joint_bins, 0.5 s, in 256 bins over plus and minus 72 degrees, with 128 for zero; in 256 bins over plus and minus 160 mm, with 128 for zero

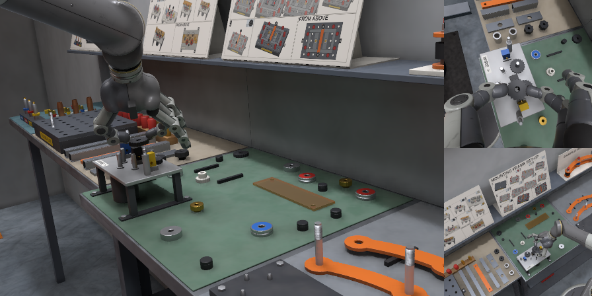R joints 15 -2 2 117 19 61 -7, 554 14 140, 38 38 -84, 74 -68 3, 32, tips 0 -30 158, 30 95 176, 0 25 161, -30 95 176. Torso joints 593. Base. Camera -133 -751 388, 76 60 -27, 60 -80 -9

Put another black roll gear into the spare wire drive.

128 126 127 133 129 129 119 28 128 128 128 128 128 128 128 128 128 128 128 128 128 128 128 128
